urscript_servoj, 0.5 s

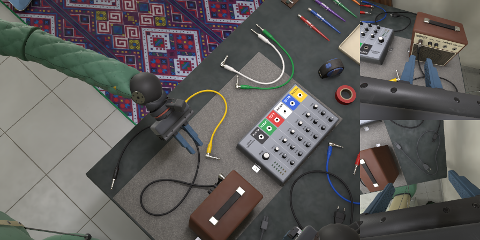R joints -21 138 -7 126 119 -41 29, 572 -469 1102, 0 0 -100, 0 -100 0, 110. L joints 52 40 -74 115 -93 38 -32, 624 -82 952, 0 -87 -50, -100 0 0, 20. Torso joints 766. Camera 304 -315 2224, 26 23 -94, 69 -73 1
servoj([-0.3593, 2.4139, -0.1154, 2.1954, 2.0751, -0.7163, 0.5062]) # right
rq_move(0) # right
servoj([0.9055, 0.6931, -1.2963, 2.0154, -1.6230, 0.6572, -0.5581]) # left
rq_move(208) # left
set_torso([0.766])

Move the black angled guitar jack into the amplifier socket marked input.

servoj([0.9071, 0.7017, -1.2904, 2.0203, -1.6083, 0.6628, -0.5673]) # left
